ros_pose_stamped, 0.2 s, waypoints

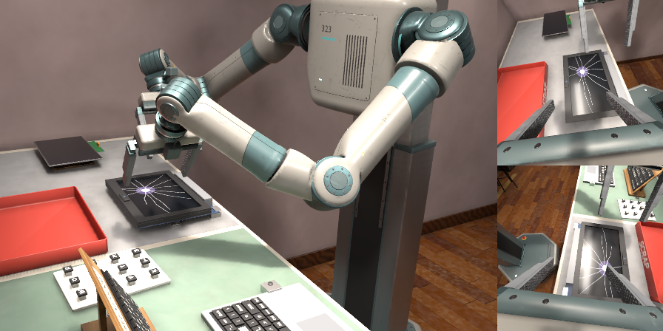R 450 -290 100, 11 55 -83, 98 -20 0, 128. L 597 -136 110, -12 -59 -80, -98 20 0, 128. Base. Camera 1152 838 531, -61 -71 -34, -76 64 3
right_pose: {position: {x: 0.4500, y: -0.2903, z: 0.0997}, orientation: {x: -0.742, y: -0.603, z: -0.227, w: 0.185}}
right_gripper: {position: 0.1280}
left_pose: {position: {x: 0.5967, y: -0.1359, z: 0.1097}, orientation: {x: 0.599, y: -0.735, z: 0.200, w: 0.246}}
left_gripper: {position: 0.1280}
base: {forward: 0.0000, left: 0.0000, turn_left: 0.000}

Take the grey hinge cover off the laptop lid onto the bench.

right_pose: {position: {x: 0.4473, y: -0.2649, z: 0.0851}, orientation: {x: -0.742, y: -0.602, z: -0.228, w: 0.187}}
right_gripper: {position: 0.0944}
left_pose: {position: {x: 0.5969, y: -0.1351, z: 0.1095}, orientation: {x: 0.600, y: -0.735, z: 0.203, w: 0.244}}
base: {forward: 0.0004, left: -0.0005, turn_left: 0.001}
